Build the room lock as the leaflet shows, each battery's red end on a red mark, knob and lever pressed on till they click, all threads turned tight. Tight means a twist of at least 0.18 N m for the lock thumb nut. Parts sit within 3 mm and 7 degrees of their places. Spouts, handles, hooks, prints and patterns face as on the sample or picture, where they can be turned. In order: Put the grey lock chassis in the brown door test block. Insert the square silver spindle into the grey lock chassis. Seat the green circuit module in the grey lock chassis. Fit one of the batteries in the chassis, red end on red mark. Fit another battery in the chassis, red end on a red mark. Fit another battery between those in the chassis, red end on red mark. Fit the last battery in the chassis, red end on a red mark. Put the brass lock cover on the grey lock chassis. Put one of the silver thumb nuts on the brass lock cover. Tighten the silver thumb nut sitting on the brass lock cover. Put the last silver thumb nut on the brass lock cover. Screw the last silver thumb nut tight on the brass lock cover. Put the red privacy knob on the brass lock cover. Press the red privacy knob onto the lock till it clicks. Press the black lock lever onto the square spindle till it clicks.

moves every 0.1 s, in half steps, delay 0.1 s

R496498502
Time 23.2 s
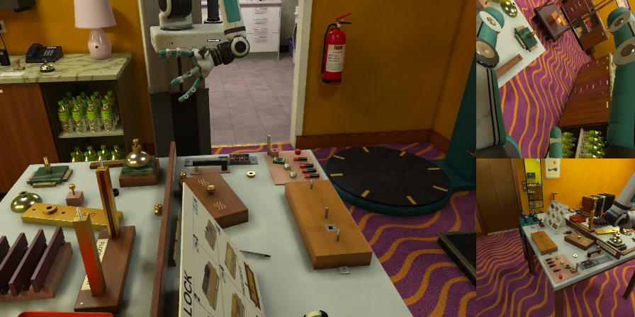C528 R441589572409529471470500595158t500410647i585472647m553573647r447573647l415472647e472479624

Ri502499499l498499499
Ri510497495l490497495
Ri519494490l481494490
Ri518494489l482494489
Ri517495487l483495487
hold
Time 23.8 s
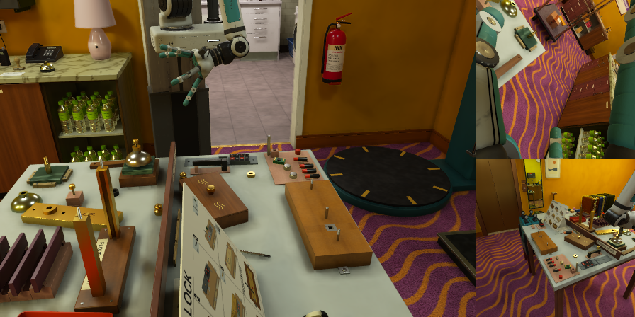C528 R441589572409529471470500595158t500410647i605466636m553573647r447573647l395466636e472478624

Ri509497492l491497492
hold
Ri504498496l496498496
R500510504505502496500t500504500m498497500r502497500
R502526510510508489500t500507500m496494500r504494500
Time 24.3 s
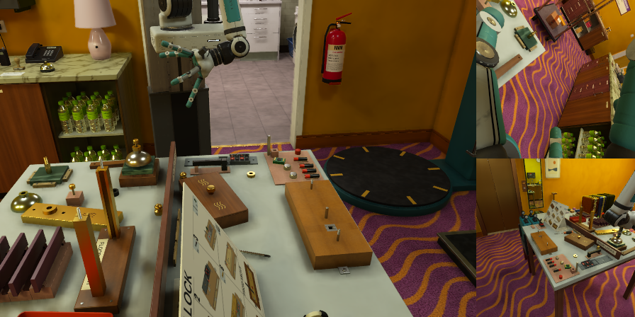C528 R441590572409529471470499595158t500410647i612463630m553573647r447573647l388463630e472478624

R511550519518514476500t500510500m494492500r506492500
R521572526526520466500t500510500m494492500r506492500
R536586525528522456500t500508500m494492500r506492500
R550590523526522448500t500506500m494492500r506492500
R567584515522520443500t500505500m494491500r506491500
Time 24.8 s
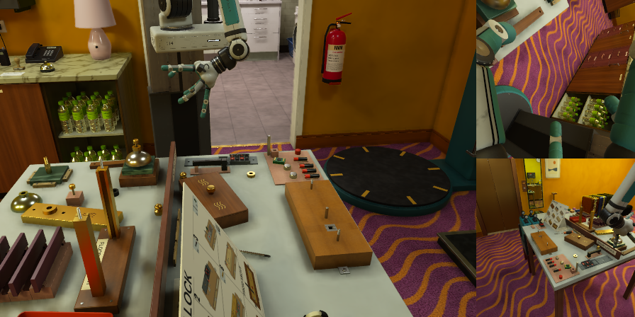C528 R450611579422562497484485598131t500426647i612463629m543559647r457559647l388463629e472482620

R577578504518518443500t500506500m494491500r506491500
R585570489510516442500t500507500m494491500r506491500
R591560477503514441500t500507500m493491500r507491500
R593546463498512444500t500508500m493491500r507491500
R592536450492512446500t500508500m494492500r506492500
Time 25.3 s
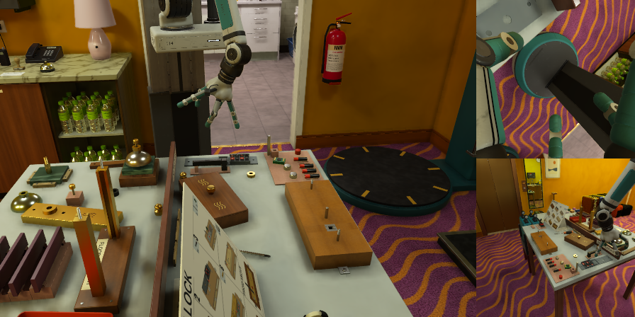C528 R473629576459590511489483598104t500435647i612463629m534547647r466547647l388463629e470485615

R585526440487512449500t500508500m497496500r503496500
R574516437483512455500t500508500m498497500r502497500
R557506442484510466500t500509500
R537500456487506477500t500505500
R519498475491502486500t500501499m499498499r501498499
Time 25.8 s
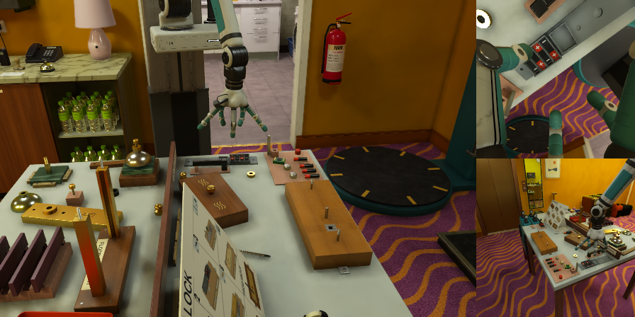C528 R494635560496600502495498600085t500448647i612463629m529540647r471540647l388463629e468488611

Rt500502500m499499500r501499500
Rt500502500
R496498502
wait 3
R495498503
hold
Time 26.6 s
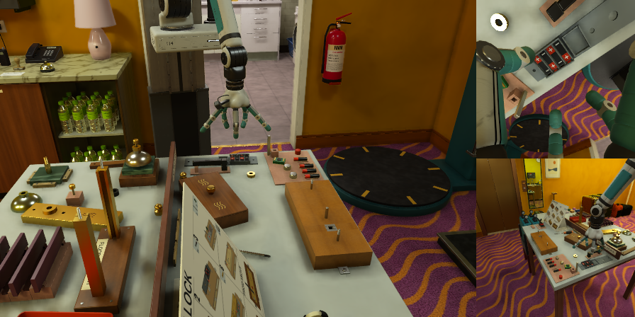C528 R496635558500600500495500600082t500451647i612463629m528539647r471539647l388463629e467489610

hold
R499500503
R503512505
R503528507
R507548510
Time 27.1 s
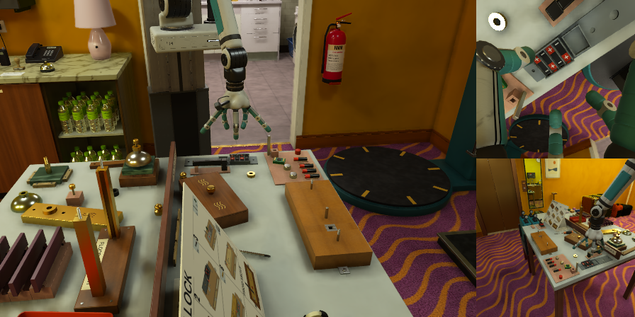C528 R496637559500600500495500600082t500451647i612463629m528539647r471539647l388463629e468489610

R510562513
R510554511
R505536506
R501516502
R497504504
